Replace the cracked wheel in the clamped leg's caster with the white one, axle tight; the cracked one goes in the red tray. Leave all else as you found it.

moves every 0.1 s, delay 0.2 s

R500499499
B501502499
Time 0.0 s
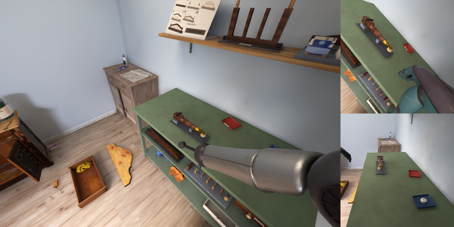C539 R540653345500600500549500587096t515488623i521606624m504606625r487607622l472604602e551538262

B504509496
B509518492
B514527488
B518535485
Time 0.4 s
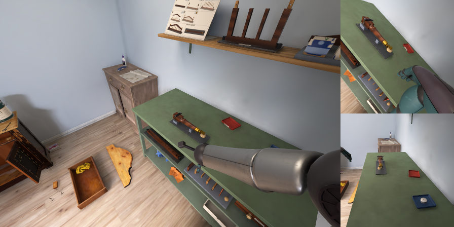C539 R540653346500600500549500587096t515488623i521606624m504606625r487607622l472604602e551538262

B521542481
R500500500 B525548478
B527553476
B529557475
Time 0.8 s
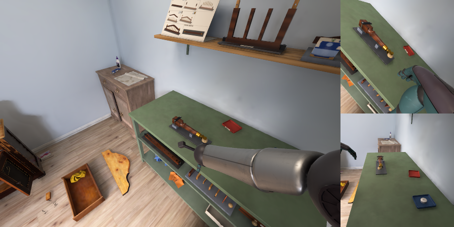C539 R540653345500600500549500587096t515488623i521606624m504606625r487607622l472604602e552538260

B531560473
B532561472
R501500499 B532561472
B531560473
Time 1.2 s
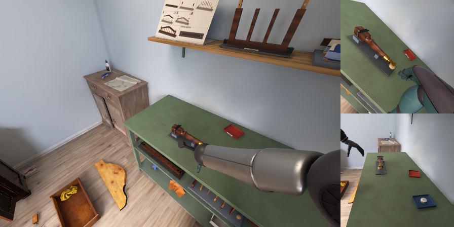C539 R540653345500600500549500587096t515488623i521606624m504606625r487607622l472604602e553538259

B529557475
B527553476
B525548478
B522542481
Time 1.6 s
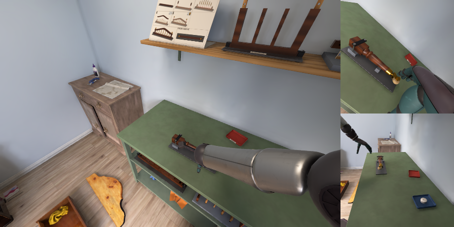C539 R540653345500600500549500587096t515488623i521606624m504606625r487607622l472604602e551538262

B518535485
B513527488
B509519491
B505510495
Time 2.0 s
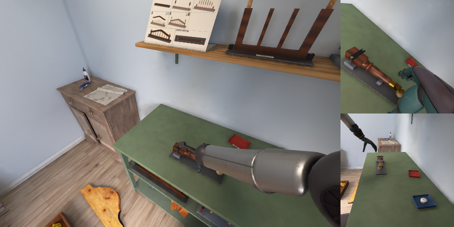C539 R540653344500600500549500587096t515488623i521606624m504606625r487607622l472604602e552537260

hold
hold
hold
hold
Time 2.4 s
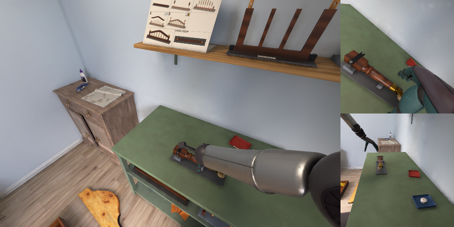C539 R540653345500600500549500587096t515488623i521606624m504606625r487607622l472604602e551537262

hold
hold
R501499498i501500500r500492501l500499501
Ri502500500m501500500r500462496l502480507
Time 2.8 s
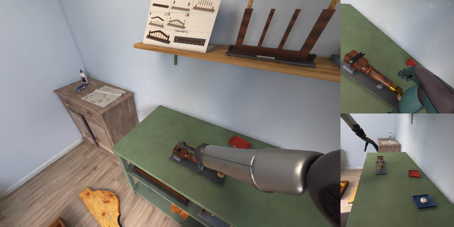C539 R540653345500600500549500587096t515488623i521606624m504606625r487607622l472604602e551538262

Rm502500500r502437471l505448498
Ri502500500m502500500r502446450l507437471
Rr502473451l505458452
Rr501495472
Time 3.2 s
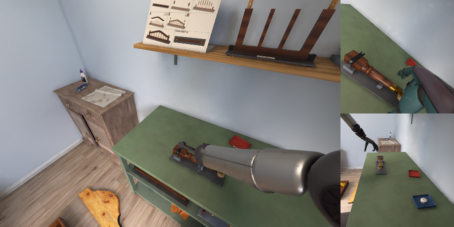C539 R540653345500600500549500587096t515488623i523605624m506606625r489541584l478543590e551538262

Rl500500482
hold
R503498499500504500500t500511501i500485501m500488500r500500498l501500498
R509497499500511500500t500512501r500500499
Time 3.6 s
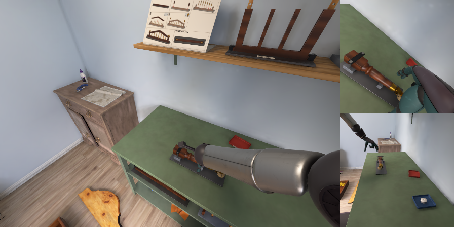C539 R540653345500600500549500587096t515488623i524605624m506606625r490540567l478538561e551538262

R513496500500517500500t500513501i500487500m500488500
R516495500500520500500t500512500i500490500m500488500
R517495500500521500500t500513500i500488500m500488500
R517495500500522500500t500512500i500488500m500488500
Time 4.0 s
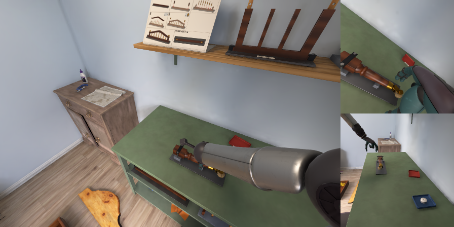C539 R544652345500600500563500577072t515503624i524588625m506591625r490540566l479539560e551538263

R516495500500522500500t500511500i500488500m500488500
R516495500500521500500t500510500i500495500m500488500
R516495500500521500500t500509500i500495500m500495500
R517495500500521499500t500502500i500497500m500495500
